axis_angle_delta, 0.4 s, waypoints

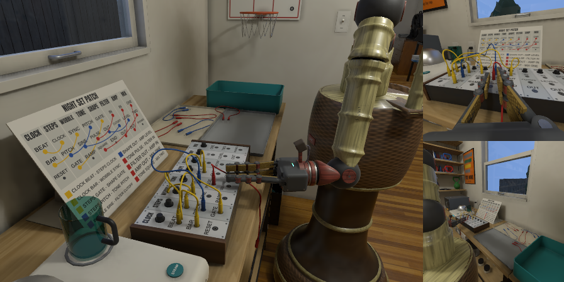R 582 388 929, 99 -10 -4, -10 -99 2, 17. Base. Camera 687 1012 1318, -7 -90 -42, -100 8 0

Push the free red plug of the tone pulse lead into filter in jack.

position: -12.0 2.1 -0.9; rotation: 0.12 -0.27 -0.96 2.4; gripper: 3.0
